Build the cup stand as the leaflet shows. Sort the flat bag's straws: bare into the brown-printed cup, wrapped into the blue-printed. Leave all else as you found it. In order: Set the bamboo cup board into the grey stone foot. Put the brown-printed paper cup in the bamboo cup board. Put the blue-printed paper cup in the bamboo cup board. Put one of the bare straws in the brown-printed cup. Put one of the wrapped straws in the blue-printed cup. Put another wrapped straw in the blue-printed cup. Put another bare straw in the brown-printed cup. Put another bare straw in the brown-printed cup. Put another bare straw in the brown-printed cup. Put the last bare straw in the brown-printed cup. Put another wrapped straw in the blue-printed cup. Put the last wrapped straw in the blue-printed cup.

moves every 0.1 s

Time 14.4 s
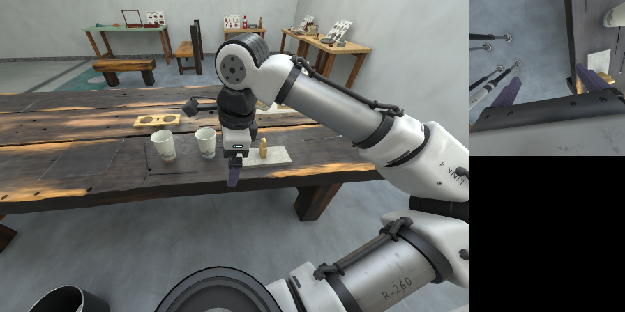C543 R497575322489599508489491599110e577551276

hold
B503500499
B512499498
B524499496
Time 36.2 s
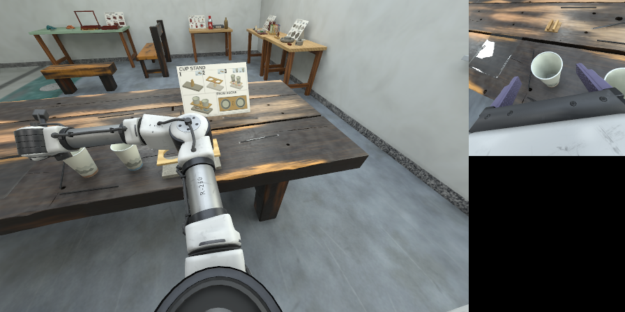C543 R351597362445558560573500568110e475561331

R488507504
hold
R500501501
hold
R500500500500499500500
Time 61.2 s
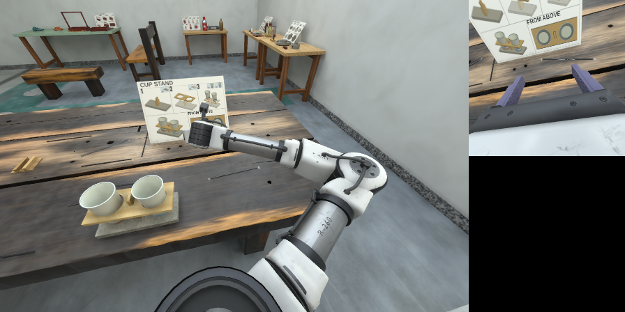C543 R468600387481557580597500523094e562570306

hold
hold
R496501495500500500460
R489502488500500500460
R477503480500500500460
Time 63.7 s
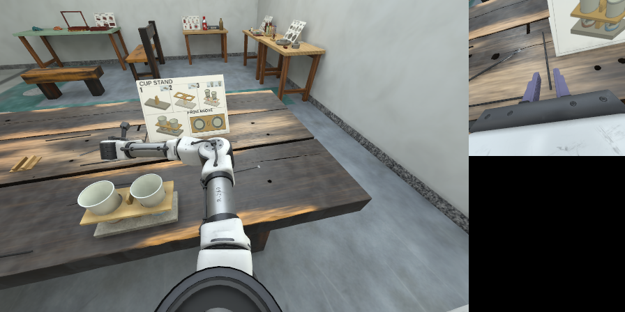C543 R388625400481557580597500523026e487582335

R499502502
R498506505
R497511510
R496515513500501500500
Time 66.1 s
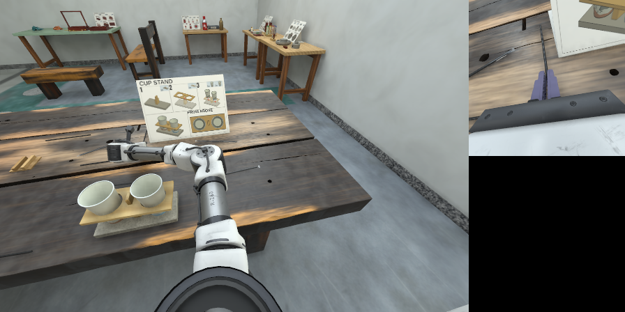C543 R386633408482557580598500522005e481588333

R501471500
R500477500
R500487500
R500494500
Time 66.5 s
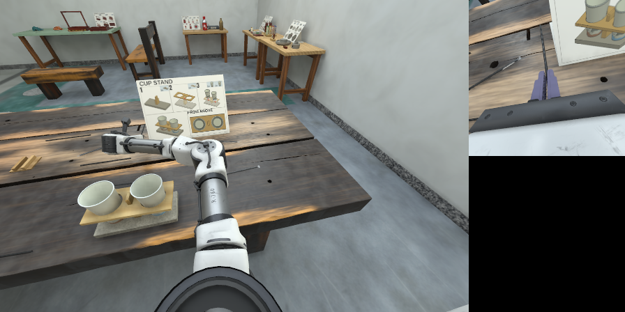C543 R386625408482557580598500522005e482583334

hold
hold
R495496499499502504500e498496499
R490490497498504509500
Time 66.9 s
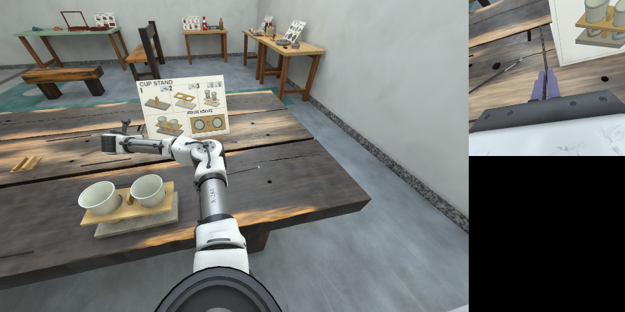C543 R385625408481557580598504520005e482584334

R484480494495508516500
R480474491493512522500
R477464486491515529500
R478459481489518532500
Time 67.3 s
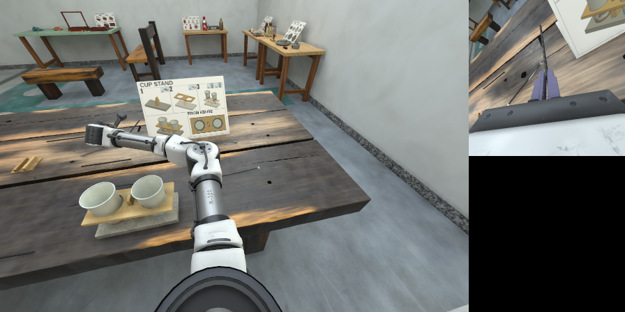C543 R376613403475558577592539500005e478584333

R484456477487519534500
R489456471487519533500e500498500
R496457466486519533500e505499501
R501457461485519532500e506502501
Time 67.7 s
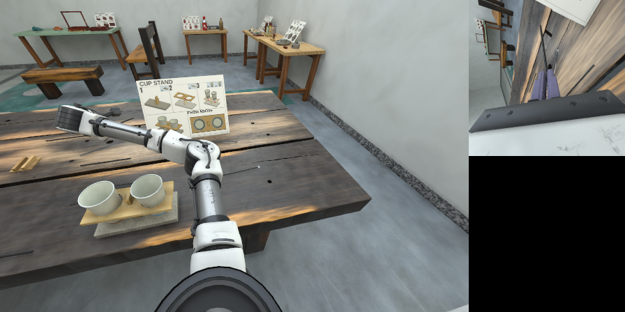C543 R373594390467560573558574466005e477583333

R507458457484519532500e506505501
R512462453483519530500e507507501
R517463452482518529500
R520465449482518527500
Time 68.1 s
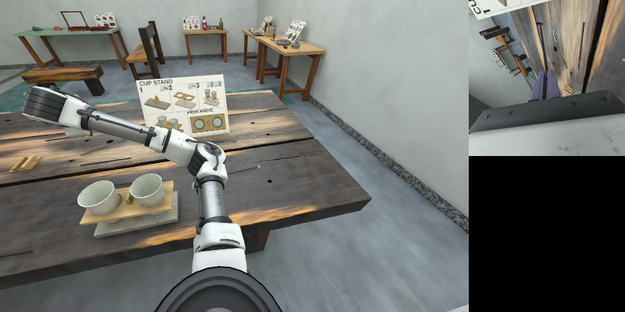C543 R378576370459561568511577438005e480585334

R522468447483518526500
R524471446483517524500e497506499
R527473447483516523500e507492502
R528475446482516521500e515473504
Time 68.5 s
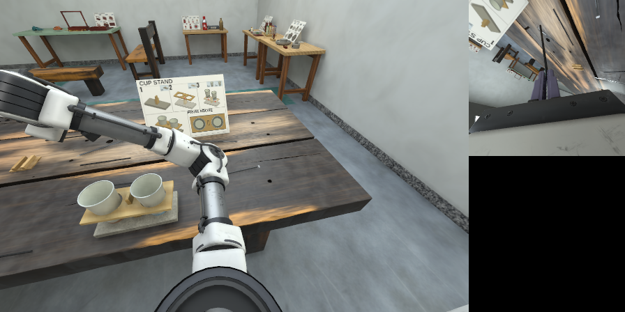C543 R387565351454561564474560424005e481586334

R529478445482516520500
R530481444483515519500
R531487444483514518500
R531491446483514517500e556428500
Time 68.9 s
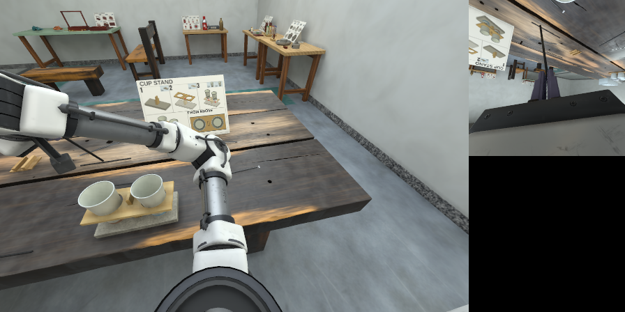C543 R402556324449562559440524423005e483579334

R528502453484513513500e558430497
R522515462484511509500e537460494
R508529478485507503500e521483496
R500538493487504498500e520488496
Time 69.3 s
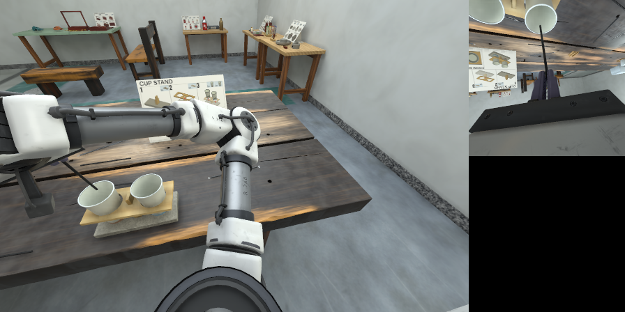C543 R409561312450567555428503430005e501559333

R495542503488502494500e514495498
R491543509489500491500e503505501
R490541511490500491500
R491537509491500492500
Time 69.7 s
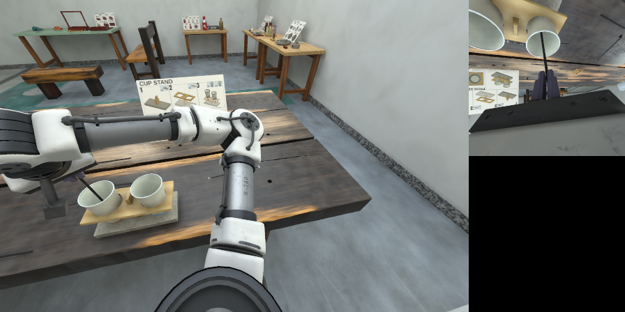C543 R405581315460581543427500432005e503560333

R493530507492500493500
R495523505494500494500
R497515504496500496500
R498508502
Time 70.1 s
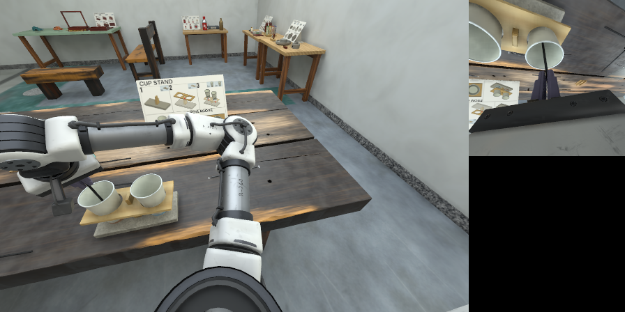C543 R403589317466587536427500431005e500565334

R499503501
hold
hold
R500500500500500500522
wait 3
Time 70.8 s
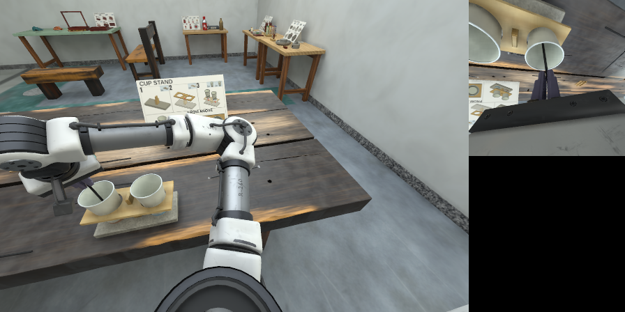C543 R403590317466587536427500431007e500566334

hold
hold
hold
hold
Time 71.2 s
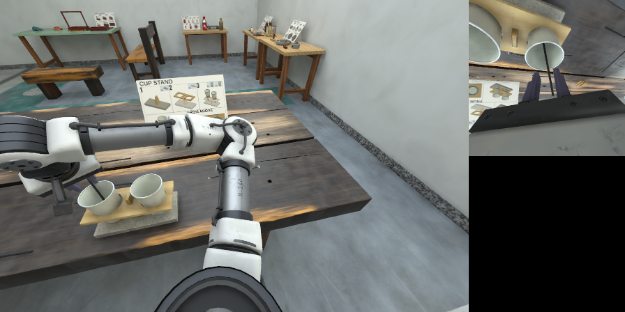C543 R403590317466587536427500431027e500566334

R501497498
R503491496501500501500
R506483493503500503500e506489498
R510475491504500504500e511481496
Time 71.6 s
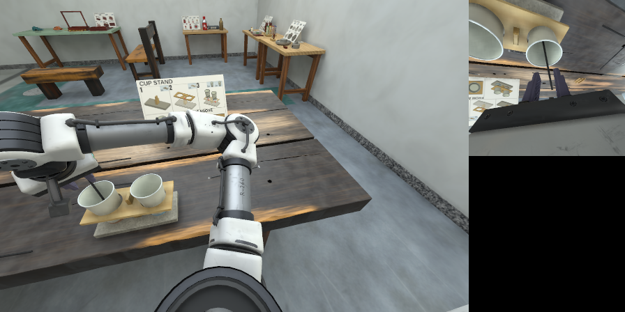C543 R405585315464585538427500431027e501563334

R510474490504500504500e515472493
R508479492504500503500e514474493
R505487495e507484495
R502494498501500501500
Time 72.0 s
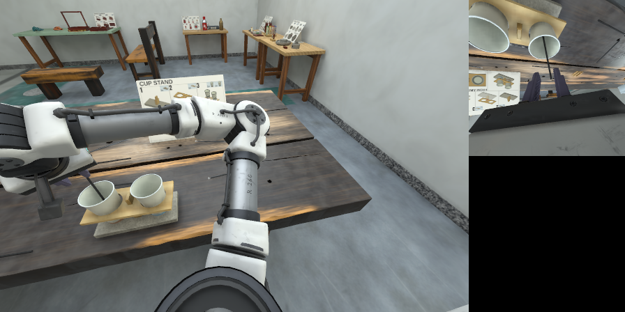C543 R408577312461582542427500431027e506554331

hold
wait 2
B500499500
B500495500
B501491500
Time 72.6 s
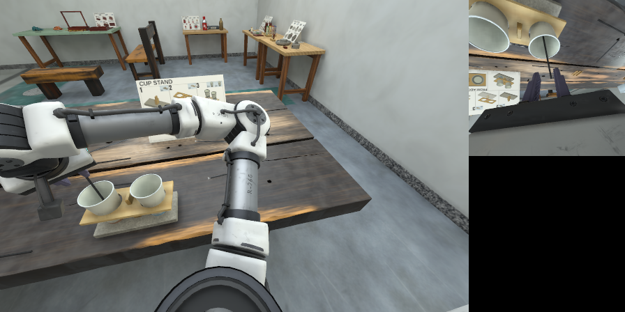C543 R408577312460582542427500431027e506554331

B501487500
B502484500
B502481500
B503477500
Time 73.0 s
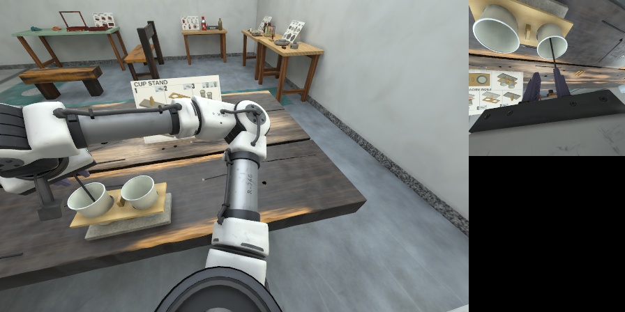C543 R408577312460582542427500431027e506554331

B503474500
B503471500
B503468500
B504465500
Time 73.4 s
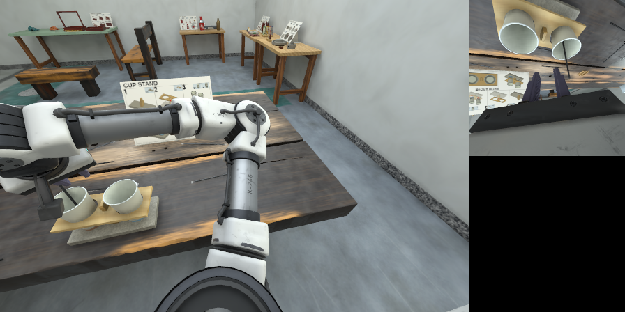C543 R408577312460582542427500431027e508554332

B504463500
B505461500
B505459500
B505458500
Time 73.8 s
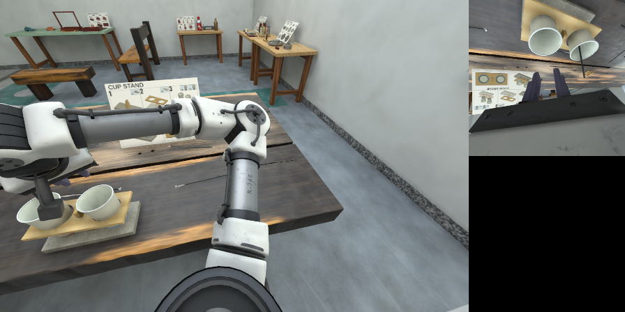C543 R408577312460582542427500431027e508554332

B505456500
B505455500
B505454500
B505454500
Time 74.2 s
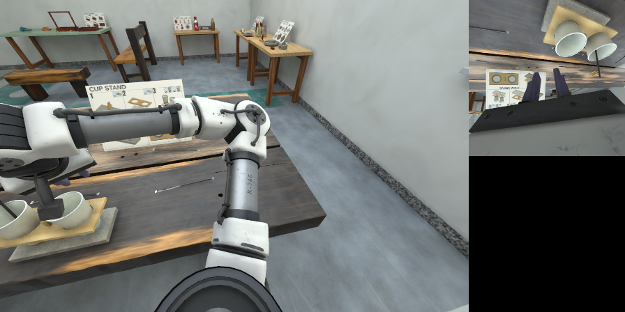C543 R408577312460582542427500431027e506554331

B505454500
B505454500
B505455500
B505455500
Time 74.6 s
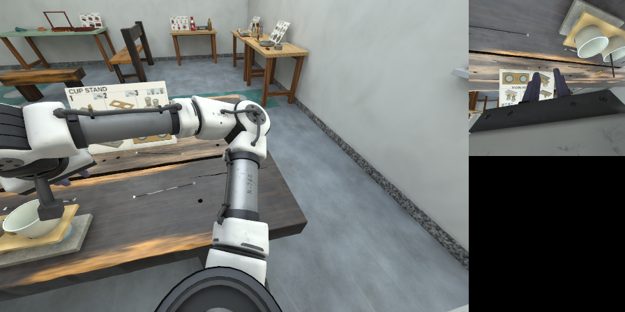C543 R408577312460582542427500431027e506554331

B505456500
B505458500
B505460500
B504461500
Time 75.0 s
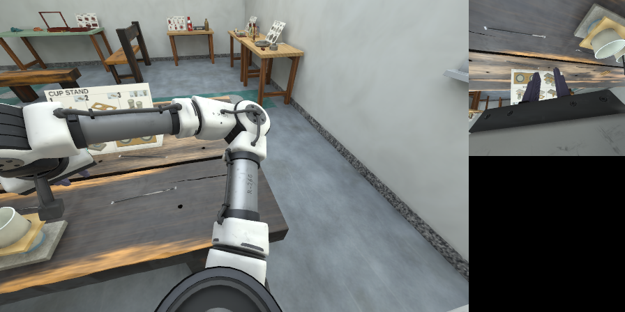C543 R408577312460582542427500431027e506554331

B504463500
B504465500
B504468500
B503471500
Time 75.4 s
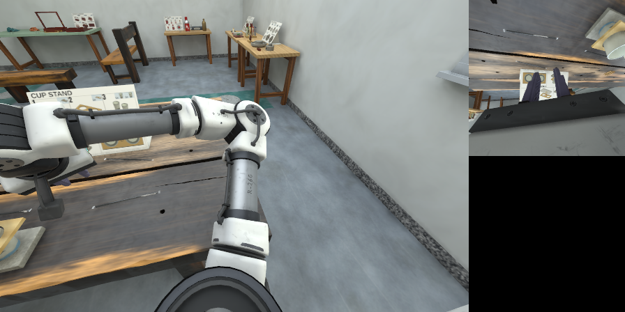C543 R408577312460582542427500431027e506554331

B503474500
B502477500
B502481500
B502485500
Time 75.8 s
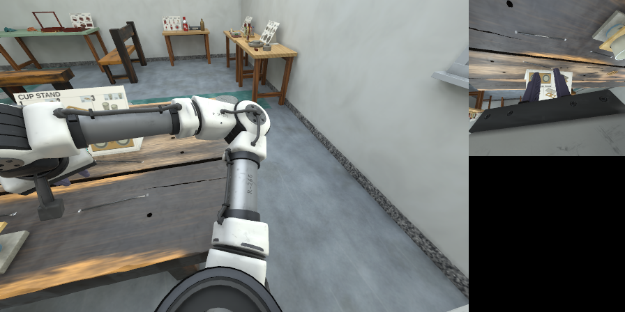C543 R408577312460582542427500431027e506554331

B502488500
B501491500
B500495500
hold
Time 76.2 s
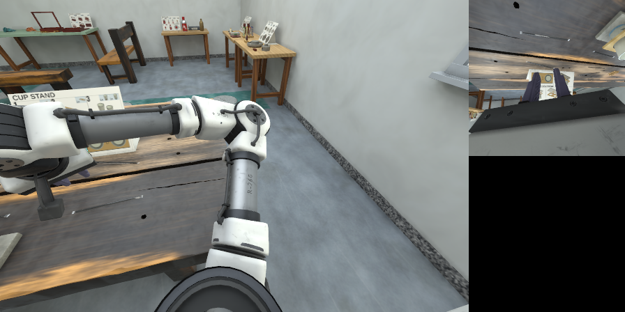C543 R408577312460582542427500431027e506554331

hold
hold
hold
R501501501498503498500
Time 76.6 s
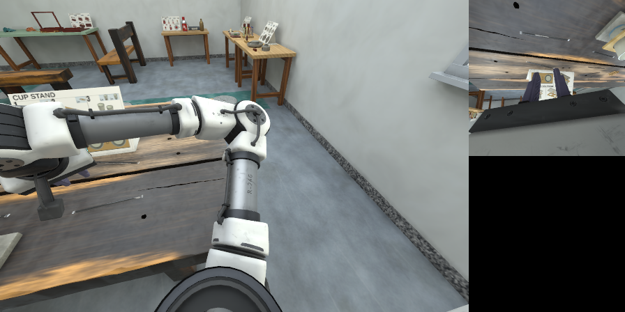C543 R408577312460582542427500431027e506554331

R502502502496508496500
R503505504492514494500
R505508505488520492500
R506512508483526491500e486488497
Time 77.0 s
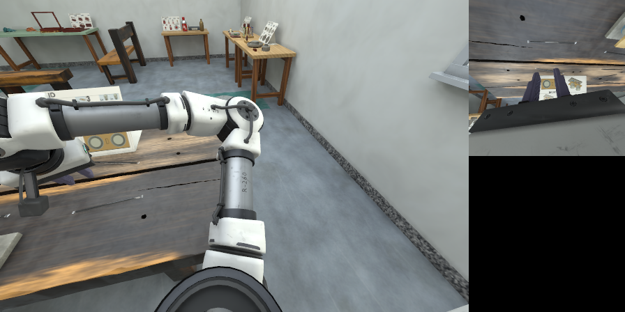C543 R409578313472587540418500443027e501551331

R507515511480530491500e492483494
R507517513478531493500e497494498
R506519514478532495500e498509503
R504521515477532498500e502520507
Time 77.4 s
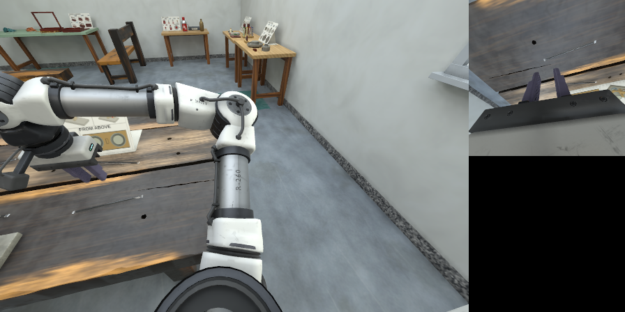C543 R411585318496598519402499483027e498549330

R502521515477531501500e508524507
R501521516477531504500
R500522517478532506500
R498523517479532509500
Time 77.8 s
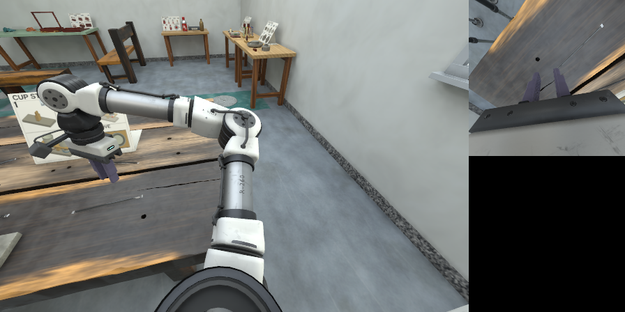C543 R412595325493598483406499535027e504561333

R497524518480531511500
R495525518481531514500e533543499
R493527519483531516500e538545494
R491532519485531517500e537548490
